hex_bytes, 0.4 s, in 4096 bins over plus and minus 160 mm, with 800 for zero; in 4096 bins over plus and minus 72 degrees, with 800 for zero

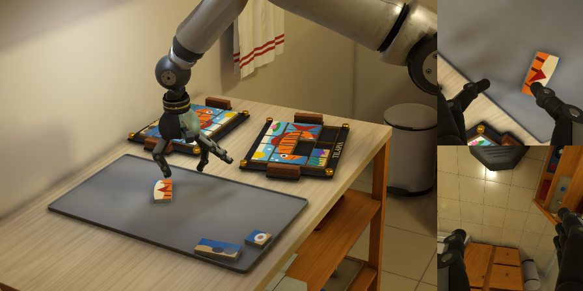R 605 575 1314, 0 100 0, -96 0 29, 126, tips 0 -75 145, 23 74 147, 0 74 147, -23 74 147. L -122 719 1331, 2 100 0, -97 2 -25, 58, tips 0 39 145, 23 -102 130, 0 -37 147, -23 -100 131. Base. Camera 1632, -3 45 89, 100 6 0

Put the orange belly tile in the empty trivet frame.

800800800800800800000800800800800800800800800800800800800832A6287C81D80C92C886800800800800800800800800800800800800800800800
